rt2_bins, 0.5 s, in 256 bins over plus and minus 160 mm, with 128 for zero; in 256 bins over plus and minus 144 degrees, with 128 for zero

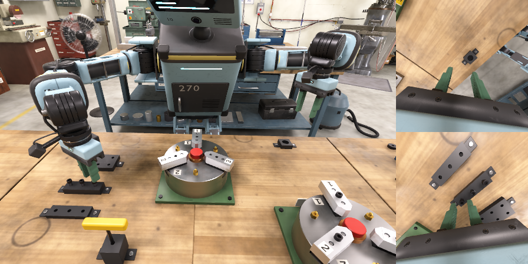R 587 -334 65, 0 0 -100, -55 -83 0, 26. L 410 345 171, 0 0 -100, -90 -44 0, 44. Base. Camera 1016 -58 480, -84 5 -54, 5 100 2

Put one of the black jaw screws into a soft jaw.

0 128 129 120 128 128 128 196 128 128 128 128 128 128 154 128 128 128
